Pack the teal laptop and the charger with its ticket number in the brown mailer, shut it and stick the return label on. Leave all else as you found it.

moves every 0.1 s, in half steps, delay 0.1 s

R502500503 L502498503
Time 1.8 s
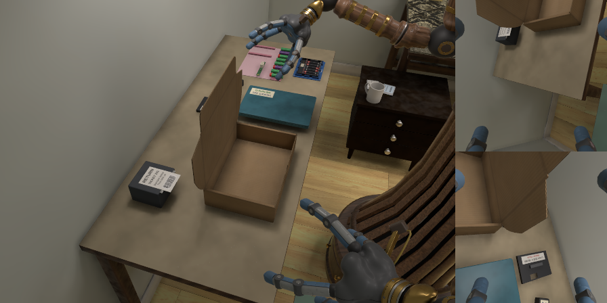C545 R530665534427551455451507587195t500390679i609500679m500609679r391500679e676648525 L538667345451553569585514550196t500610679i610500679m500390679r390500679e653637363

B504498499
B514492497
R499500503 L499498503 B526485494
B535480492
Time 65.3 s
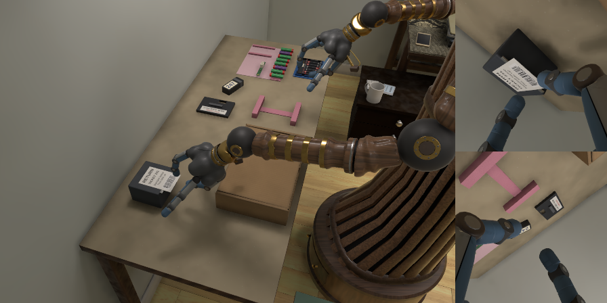C545 R569682542437576512425435514040t500470679i646500657m500530679r354500657e712626569 L461713437438575523570566474030t500524679i645500658m500475679r354500658e597629385

hold
hold
L503498501
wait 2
L499504503
L495510503
L489518505
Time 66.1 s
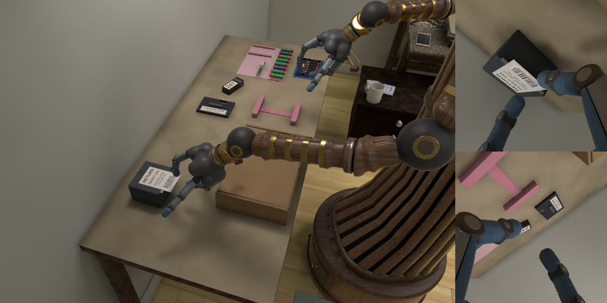C545 R569682542437576512425435514040t500470679i646500657m500530679r354500657e712626569 L460714438438575523570566474030t500524679i645500658m500475679r354500658e597629385

L484522508
L477524509
L474522511
L472516512
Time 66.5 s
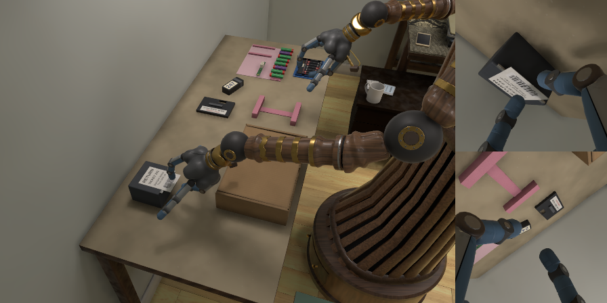C545 R569682542437576512425435514040t500470679i646500657m500530679r354500657e712626569 L456719439438575523570566474030t500524679i645500658m500475679r354500658e591627388

L471508511
L476502510
L479498508
L485496507
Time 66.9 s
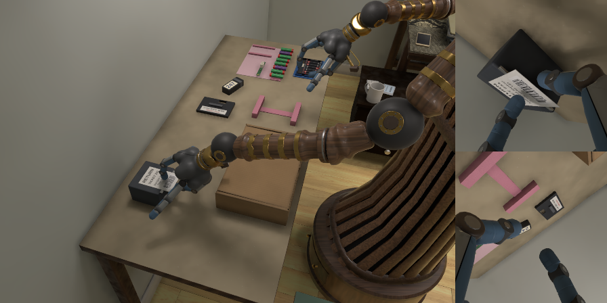C545 R569682542437576512425435514040t500470679i646500657m500530679r354500657e712626569 L449721442438575523570566474030t500524679i645500658m500475679r354500658e582623394

L490496504
hold
hold
hold
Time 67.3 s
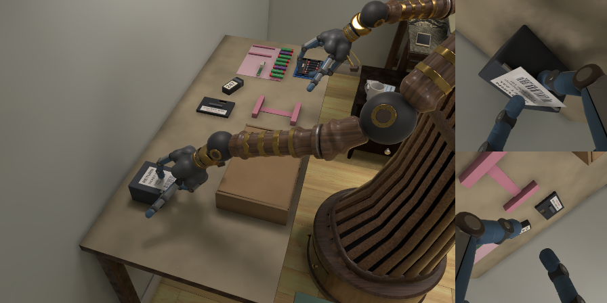C545 R569682542437576512425435514040t500470679i646500657m500530679r354500657e712626569 L447721442438575523570566474030t500524679i645500658m500475679r354500658e579621396

Lt500495500m500505500
L503496501
L503492501t500495500m500505500
L504490500t500495500m500506500
L504488500t500495500m500506500
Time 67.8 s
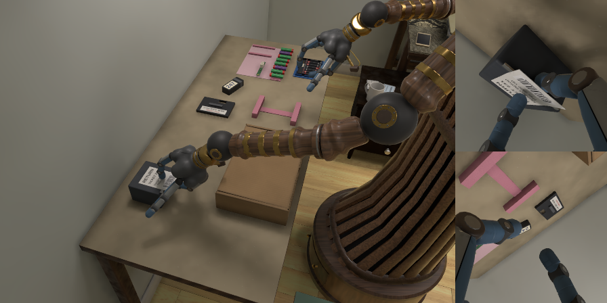C545 R569682542437576512425435514040t500470679i646500657m500530679r354500657e712626569 L447721443438575523570566474021t500520679i645500658m500479679r354500658e579621396

L504486500t500495500m500506500
L503484498t500495500m500506499
L503484501t500501500m500506500
L503488501t500502500m500506500
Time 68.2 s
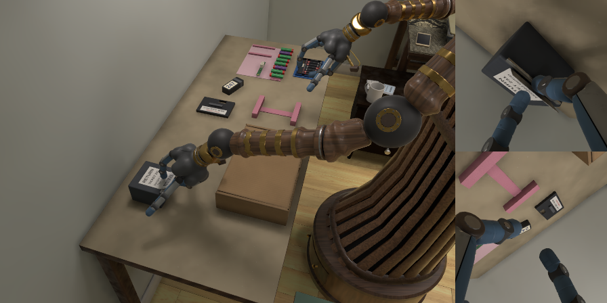C545 R569682542437576512425435514040t500470679i646500657m500530679r354500657e712626569 L448718442438575523570566474008t500514679i645500658m500486679r354500658e581622394

L503490498m500506500
L503492498t500496498i500500499m500505497
L503494501t500486493i498500502m500517488r503500502
Lt500495500i501500499m500502500r500500499
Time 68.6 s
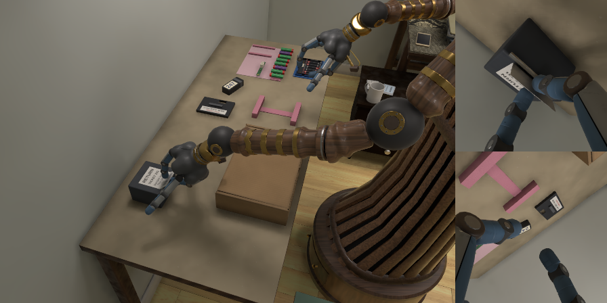C545 R569682542437576512425435514040t500470679i646500657m500530679r354500657e712626569 L448716442438575523570566474003t500515679i645500659m500493679r354500658e582622393

Lm500497502r499500499
Lt500494496i502500498m500512493r501500501
Lt500484488i498500502m500528478r505500504
Lt500476481i494500505m500538466r508500506
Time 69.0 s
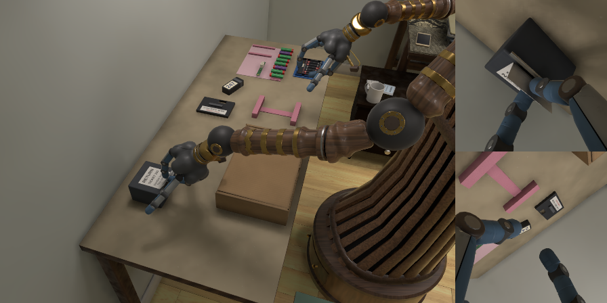C545 R569682542437576512425435514040t500470679i646500657m500530679r354500657e712626569 L448716442438575523570566474000t500511679i643500660m500493678r354500658e582622393

L501494502i492500506m500536469r508500506
L501490502i491500507r508500506e492492495
L498484501i493500505r508500505
L497478502i493500505r508500505
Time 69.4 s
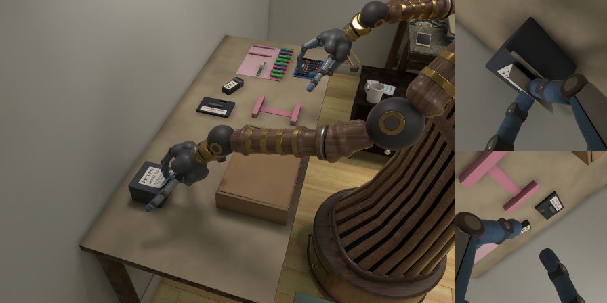C545 R569682542437576512425435514040t500470679i646500657m500530679r354500657e712626569 L448715442438575523570566474000t500509676i635500667m500496676r364500665e582621392

L495472503i496500502r508500505
L497464502501500502500i497500502r507500504
L504452500i498500501r507500504
L515446498502498503500i495500503r507500504
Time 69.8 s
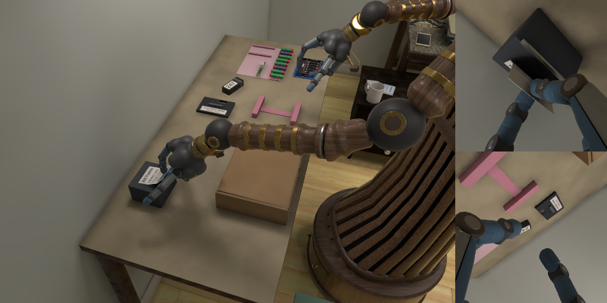C545 R569682542437576512425435514040t500470679i646500657m500530679r354500657e712626569 L446710443437575523570567474000t500509676i628500671m500496676r374500671e582621390

L531444497503498505500i497500502r506500503
L548450499502498508500i497500502r506500503
L569462505502498508500e580542481
L584476512i500501500r503500502
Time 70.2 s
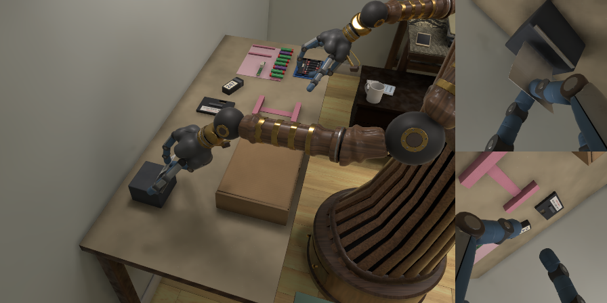C545 R569682542437576512425435514040t500470679i646500657m500530679r354500657e712626569 L452698442435572523568569476000t500509676i625500673m500496676r381500675e592626385

L591488515502500503500
L590498517502500503500
L584502519e593542530
L577502519499500503500e578528516
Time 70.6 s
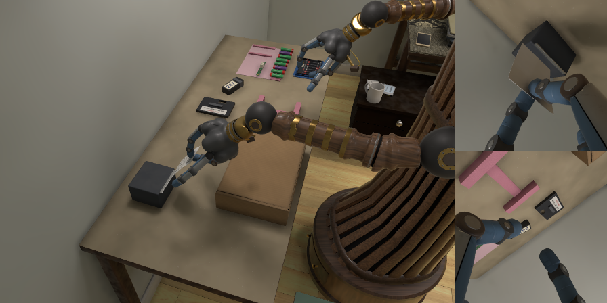C545 R569682542436576512425435514040t500470679i646500657m500530679r354500657e712626569 L471695445432569524566572477000t500509676i625501674m500496676r384500677e614637386

L571502517e560512491
L576502517501498502500e549500465
L583502517e543488443
L593504518503500501500e536478429
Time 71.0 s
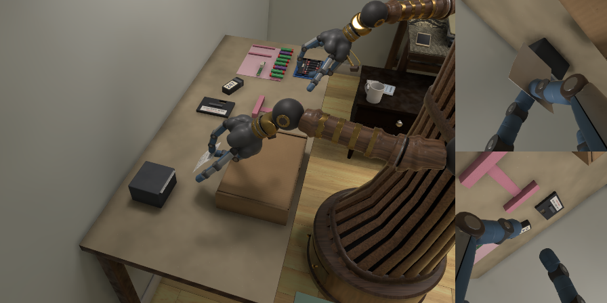C545 R569682542437576511425435514040t500470679i646500657m500530679r354500657e711626569 L487694449430568523564574478000t500509676i625501673m500496676r384500677e629641385

L603506519e543476432
L610506522501500502500e544478438
L613504524e531470432
L611504524501502502500e513462429
